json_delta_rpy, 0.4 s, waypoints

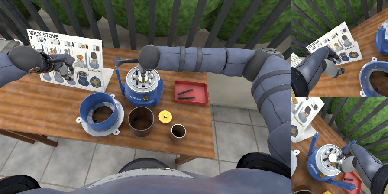R 536 -30 226, 0 1 -100, 100 0 0, 2, tips 16 33 125, 16 56 126, 7 44 66, -10 42 58, -21 41 53. L 530 280 254, -1 0 -100, -100 0 1, 12, tips 15 -28 124, 15 -66 125, 6 -44 74, -10 -40 66, -21 -39 60. Base. Head -5 60. Camera 117 -5 736, 50 -4 -87, -9 -100 0

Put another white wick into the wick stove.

{"right": {"position": {"x": -0.3, "y": 0.1, "z": -17.0}, "grip": 0.00, "thumb": {"thumb_x": 0.8, "thumb_y": 5.9, "thumb_z": -1.4}, "index": {"index_x": 1.0, "index_y": -7.0, "index_z": -2.0}, "middle": {"middle_x": 0.0, "middle_y": 0.0, "middle_z": 0.1}, "ring": {"ring_x": -0.1, "ring_y": -0.1, "ring_z": 0.0}, "little": {"little_x": 0.3, "little_y": 0.0, "little_z": 0.1}}, "left": {"position": {"x": -0.2, "y": -0.2, "z": 0.4}, "thumb": {"thumb_x": 0.1, "thumb_y": 0.1, "thumb_z": 0.0}, "index": {"index_x": -0.2, "index_y": 0.3, "index_z": -0.1}, "middle": {"middle_x": -0.1, "middle_y": -0.2, "middle_z": 0.3}, "ring": {"ring_x": 0.0, "ring_y": 0.0, "ring_z": -0.1}, "little": {"little_x": 0.2, "little_y": 0.1, "little_z": 0.1}}, "head": {"pan": 0.1, "tilt": -0.1}}
